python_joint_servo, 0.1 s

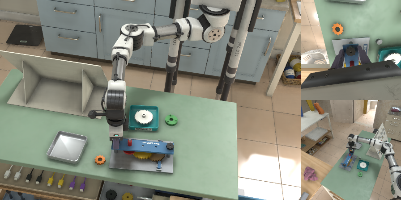R joints 63 93 -90 75 92 -91 -96, 792 -267 940, 0 -1 -100, -95 -30 0, 42. Torso joints 663. Base. Camera 1568 -28 2008, -69 -11 -72, -21 98 6
arm.servo_j([1.108, 1.616, -1.574, 1.316, 1.610, -1.580, -1.668])
arm.gripper.move(0.042)
torso.move(0.663)
base.move(0.000, 0.000, 0.000)

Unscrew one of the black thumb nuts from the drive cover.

arm.servo_j([1.106, 1.611, -1.572, 1.313, 1.606, -1.583, -1.136])
torso.move(0.664)
